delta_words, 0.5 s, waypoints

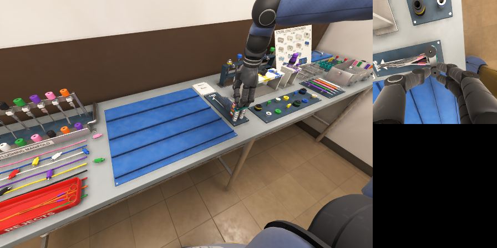R 246 418 571, -1 100 0, 19 0 -98, 13, tips 0 -21 176, 15 13 177, -15 14 178. Base. Head -14 44. Camera 537, 0 70 71, 100 0 0

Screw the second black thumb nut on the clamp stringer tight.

R left 1 up 1 cw 27 close 13t500517494i500490496m500485494 B500500500 E501500
